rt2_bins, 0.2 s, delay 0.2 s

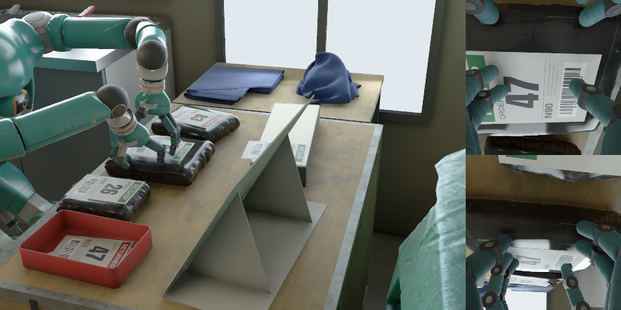R 565 -89 65, -2 52 -86, -99 -13 -6, 70, tips 0 -44 145, 12 43 147, -12 43 146. L 558 -14 73, -8 -1 -100, -100 0 8, 71, tips 0 37 146, 12 -55 147, -12 -47 147. Base. Camera 1160 -1232 713, -27 85 -45, 96 29 -3

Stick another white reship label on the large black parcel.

0 128 128 128 128 128 128 101 128 128 128 128 128 128 128 128 128 127 128 128 129 128 128 147 128 128 128 128 133 128 128 132 128 128 128 128
